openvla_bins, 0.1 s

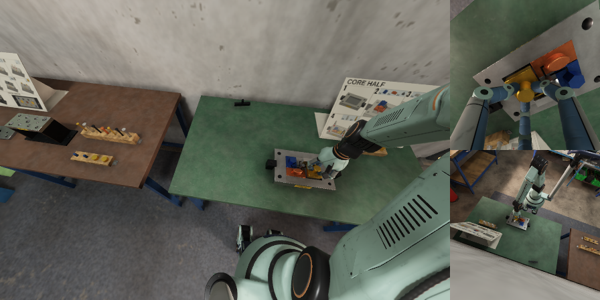R 396 82 645, 0 48 88, -36 -82 45, 22, tips 0 -18 145, 17 10 146, -17 10 146. Base. Camera 1506, 0 -50 -87

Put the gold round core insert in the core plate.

127 129 129 128 128 128 13 128 128 128 128 128 128 128 128 128 128 128 128
